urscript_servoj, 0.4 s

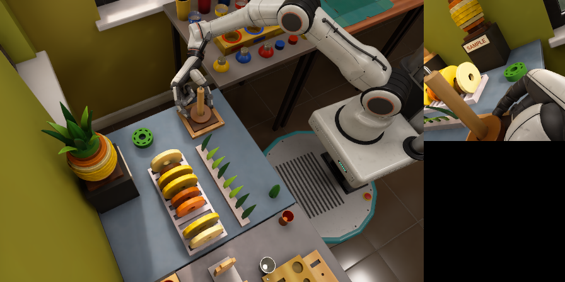R joints 54 61 72 26 108 -95, 553 -286 41, -9 89 -44, 100 8 -4, 44, tips 22 22 177, 21 111 178, 9 64 89, -14 61 79, -31 60 72. Torso joints 461. Base. Camera 793 313 982, -22 -43 -88, -92 39 4
servoj([0.9498, 1.0582, 1.2482, 0.4580, 1.8867, -1.6608])
rq_move(172)
set_thumb([0.022, 0.022, 0.177])
set_index([0.021, 0.111, 0.178])
set_middle([0.009, 0.064, 0.089])
set_ring([-0.014, 0.061, 0.079])
set_little([-0.031, 0.060, 0.072])
set_torso([0.461])
set_base([0.000, 0.000, 0.0000])

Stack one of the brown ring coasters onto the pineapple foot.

servoj([0.9513, 1.0569, 1.2426, 0.4538, 1.8931, -1.6585])
rq_move(160)
set_thumb([0.021, 0.017, 0.177])
set_index([0.021, 0.116, 0.178])
set_middle([0.009, 0.063, 0.090])
set_ring([-0.015, 0.060, 0.080])
set_little([-0.031, 0.059, 0.072])
